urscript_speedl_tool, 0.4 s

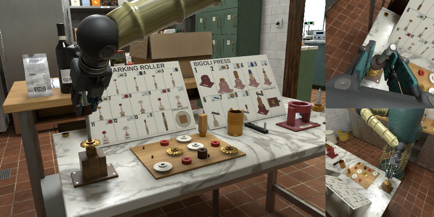R -213 166 689, -38 71 60, 84 -1 54, 28. Camera 373, -1 27 96, 100 4 0

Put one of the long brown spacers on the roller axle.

speedl(in_tool([-0.116, -0.002, 0.115, 0.00, 0.00, 0.00]), a=5)
rq_move(212)
